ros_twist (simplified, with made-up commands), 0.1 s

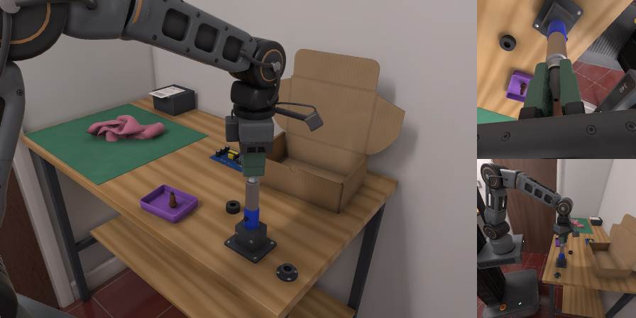R 456 -210 185, 1 -1 -100, -90 -43 0, 11. Camera -78 -387 510, 82 31 -48, 36 -93 1

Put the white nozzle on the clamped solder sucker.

twist: {linear: {x: 0.000, y: 0.000, z: 0.000}, angular: {x: 0.00, y: 0.00, z: 0.00}}
gripper: {position: 0.025}
